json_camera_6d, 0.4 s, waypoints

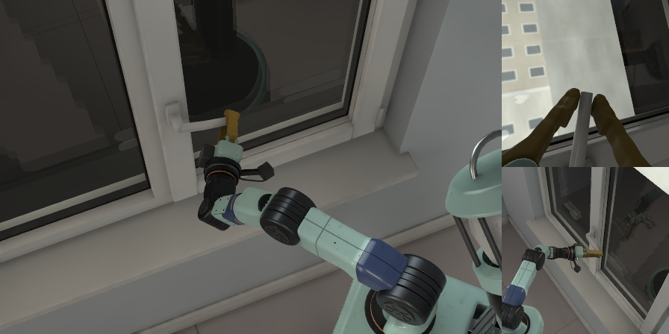R -43 -87 1632, 8 -75 66, -36 59 72, 16. Camera 2498, 0 -46 -89
{"arm": {"position": [-0.043, -0.087, 1.632], "rotation": [0.931, 0.291, 0.222, -0.358, 0.595, 0.720], "gripper": 0.016}}

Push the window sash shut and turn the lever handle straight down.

{"arm": {"position": [-0.077, -0.056, 1.670], "rotation": [0.702, 0.525, 0.481, -0.706, 0.603, 0.373], "gripper": 0.000}}
